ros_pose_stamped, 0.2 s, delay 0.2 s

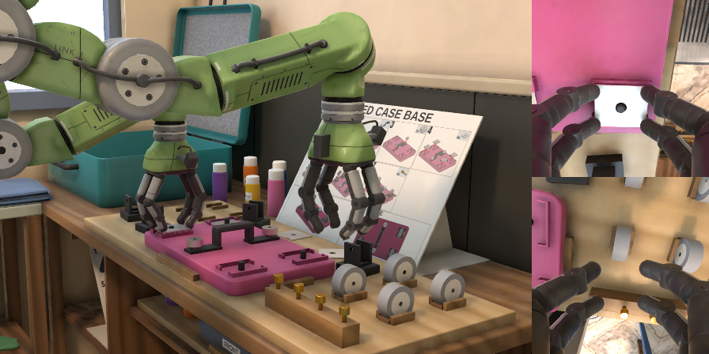R 487 -234 134, 0 0 -100, 21 -98 0, 34, tips 18 -25 147, 18 25 147, -18 24 146, -18 -24 146. L 405 154 68, -1 -1 -100, -100 0 1, 36, tips 19 26 146, 18 -27 147, -18 -27 147, -18 28 147. Base. Camera -167 -1060 404, 53 83 -19, 84 -54 0
right_pose: {position: {x: 0.4875, y: -0.2337, z: 0.1340}, orientation: {x: -0.995, y: -0.103, z: 0.001, w: 0.001}}
right_gripper: {position: 0.0342}
right_thumb: {thumb_x: 0.0185, thumb_y: -0.0248, thumb_z: 0.1465}
right_index: {index_x: 0.0184, index_y: 0.0254, index_z: 0.1469}
right_middle: {middle_x: -0.0184, middle_y: 0.0244, middle_z: 0.1462}
right_ring: {ring_x: -0.0184, ring_y: -0.0244, ring_z: 0.1462}
left_pose: {position: {x: 0.4052, y: 0.1544, z: 0.0679}, orientation: {x: 0.707, y: -0.707, z: 0.000, w: 0.005}}
left_gripper: {position: 0.0362}
left_thumb: {thumb_x: 0.0185, thumb_y: 0.0255, thumb_z: 0.1465}
left_index: {index_x: 0.0184, index_y: -0.0267, index_z: 0.1465}
left_middle: {middle_x: -0.0184, middle_y: -0.0269, middle_z: 0.1466}
left_ring: {ring_x: -0.0184, ring_y: 0.0281, ring_z: 0.1466}
base: {forward: 0.0000, left: 0.0000, turn_left: 0.000}

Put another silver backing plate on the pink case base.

right_gripper: {position: 0.0341}
right_thumb: {thumb_x: 0.0180, thumb_y: -0.0252, thumb_z: 0.1465}
right_index: {index_x: 0.0184, index_y: 0.0253, index_z: 0.1469}
right_middle: {middle_x: -0.0184, middle_y: 0.0247, middle_z: 0.1463}
right_ring: {ring_x: -0.0184, ring_y: -0.0247, ring_z: 0.1462}
left_pose: {position: {x: 0.4052, y: 0.1544, z: 0.0680}, orientation: {x: 0.707, y: -0.707, z: 0.000, w: 0.005}}
left_gripper: {position: 0.0428}
left_thumb: {thumb_x: 0.0185, thumb_y: 0.0295, thumb_z: 0.1465}
left_index: {index_x: 0.0184, index_y: -0.0297, index_z: 0.1465}
left_middle: {middle_x: -0.0184, middle_y: -0.0300, middle_z: 0.1466}
left_ring: {ring_x: -0.0184, ring_y: 0.0291, ring_z: 0.1466}
base: {forward: 0.0001, left: -0.0001, turn_left: 0.000}
